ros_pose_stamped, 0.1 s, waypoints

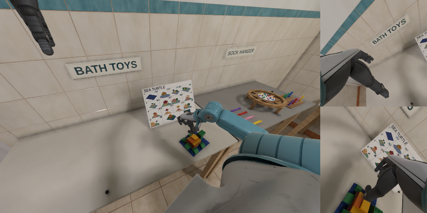R 339 -426 152, 0 -1 -100, 100 -8 0, 33, tips 16 13 113, 15 79 111, 6 43 74. L 472 -32 598, 0 0 -100, -100 0 0, 96, tips 15 12 123, 21 -106 124, 4 -106 125. Base. Camera 110 -55 635, 61 -50 -62, -63 -77 0
right_pose: {position: {x: 0.3394, y: -0.4256, z: 0.1516}, orientation: {x: 0.736, y: 0.677, z: -0.003, w: 0.003}}
right_gripper: {position: 0.0334}
right_thumb: {thumb_x: 0.0158, thumb_y: 0.0126, thumb_z: 0.1129}
right_index: {index_x: 0.0153, index_y: 0.0786, index_z: 0.1111}
right_middle: {middle_x: 0.0058, middle_y: 0.0434, middle_z: 0.0744}
left_pose: {position: {x: 0.4719, y: -0.0321, z: 0.5984}, orientation: {x: -0.707, y: 0.707, z: 0.000, w: 0.000}}
left_gripper: {position: 0.0960}
left_thumb: {thumb_x: 0.0152, thumb_y: 0.0120, thumb_z: 0.1231}
left_index: {index_x: 0.0212, index_y: -0.1057, index_z: 0.1242}
left_middle: {middle_x: 0.0041, middle_y: -0.1062, middle_z: 0.1253}
base: {forward: 0.0000, left: 0.0000, turn_left: 0.000}

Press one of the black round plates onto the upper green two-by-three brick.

right_pose: {position: {x: 0.3725, y: -0.3041, z: 0.1546}, orientation: {x: 0.732, y: 0.682, z: -0.001, w: 0.001}}
right_gripper: {position: 0.0177}
right_thumb: {thumb_x: 0.0164, thumb_y: 0.0222, thumb_z: 0.1061}
right_index: {index_x: 0.0173, index_y: 0.0686, index_z: 0.1071}
right_middle: {middle_x: 0.0058, middle_y: 0.0434, middle_z: 0.0742}
left_pose: {position: {x: 0.4712, y: -0.0323, z: 0.5984}, orientation: {x: -0.707, y: 0.707, z: 0.000, w: 0.000}}
base: {forward: 0.0001, left: -0.0001, turn_left: 0.000}
